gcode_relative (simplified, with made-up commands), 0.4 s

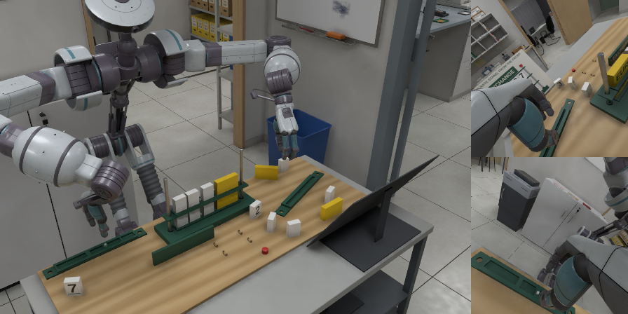R 560 -354 103, 0 1 -100, -100 -2 0, 48, tips 21 24 154, 29 92 155, 6 92 155. L 664 316 184, 0 1 -100, -94 34 0, 31, tips 21 -32 153, 30 -83 155, 6 -84 155. Base. Camera 1683 -666 988, -69 52 -51, 60 80 0

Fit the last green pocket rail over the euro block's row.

T1 G91 G1 X3.4 Y-17.0 Z-32.1 A0.0 B0.4 C0.0 S47.7
T2 G91 G1 X0.0 Y0.0 Z0.0 A0.0 B0.0 C0.0 S31.2
